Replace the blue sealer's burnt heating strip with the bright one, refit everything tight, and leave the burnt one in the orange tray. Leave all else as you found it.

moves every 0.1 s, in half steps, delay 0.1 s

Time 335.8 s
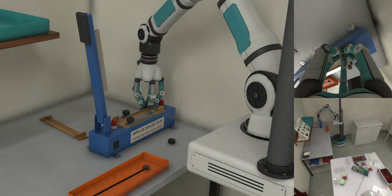C520 R507654663500600500577500436020t500482645i517492645m513514646r492515644l483495645e552534592

hold
Ri490506494m488492493r500490496l511500494
Ri491506495m490491493r502492496
Rt500504498i495503497m495496497r500495498l505500497
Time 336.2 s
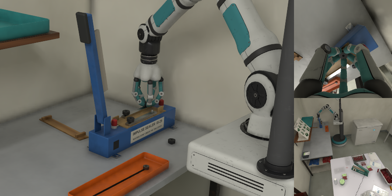C520 R507654663501600500571500429020t500482645i517492645m513514646r492515645l484495644e552534592

Rt500499500i500499500m501500500r501500500l500501500
Rr500501500l499500500
Rt500499500i501500500m500501500r499500500
Rt500499500i501500500r499500500l499499500
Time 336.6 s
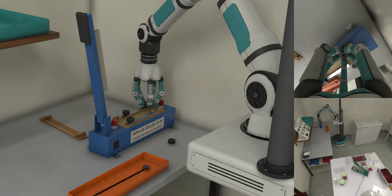C520 R507653663500600500571500429024t500480645i518492645m515515646r492517645l482495645e552534592

Rt500498500i502500500m500501500r499500500
Rt500497500i503499500m501502499r498502499l497499500
Ri502499500
Rm501502500
Rt500498501i502500501m501503501r497502501l497499501
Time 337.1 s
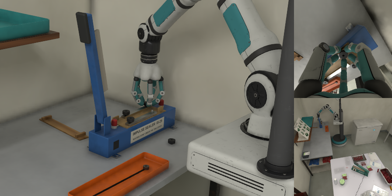C520 R507653664500600500571500429029t500477645i521491645m516517645r490519644l479494645e552534592

Rt500498501i503501501m500503501r496502502l497498501
Rt500498501l497498501
R504484496500492500500t500498500r497501501
R509460490500478500500m500501500
R517456475501450501500t500499500i501500500
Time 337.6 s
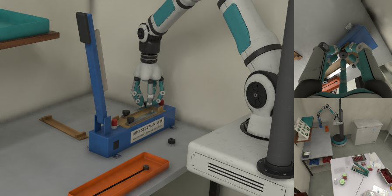C520 R507652663501600500572500431034t500475646i524492646m515520646r486521646l477492646e552533591

R530474457500418500500
R536490447500400500500
R536496447500396500500
R536496447500394500500
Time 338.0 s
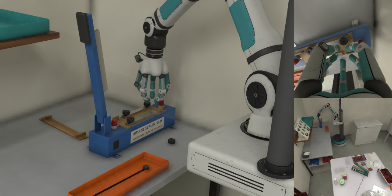C520 R512646655500600501597500477035t500474646i524492646m516520646r485521646l476492646e557526584

R538498445499394499500
R536502444499392499500
R536506444500392500500
R536512447500392500500
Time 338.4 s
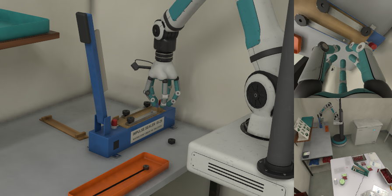C520 R520646644500600500585500553035t500474646i524492646m516521646r485521646l476492646e562520576

R537522450499392499500
R531534456499392499500
R523544465500392500500
R518554473500392500500
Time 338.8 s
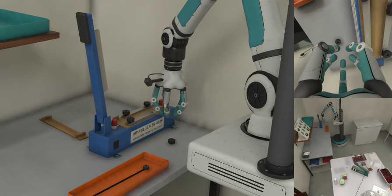C520 R527651633500600500521500598035t500474646i524492646m516521646r485521646l476492646e565518571

R512560484500392500500
R507548493500416500500
R504522498500458500500
hold
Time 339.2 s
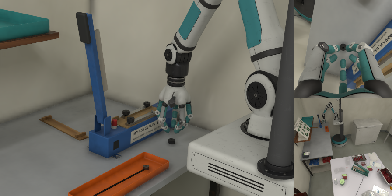C520 R529663629500600500450500587035t500474646i524492646m516521646r485521646l476492646e563520576

hold
hold
R501520499
R500542500t500501500i499500500m499499500r501499500
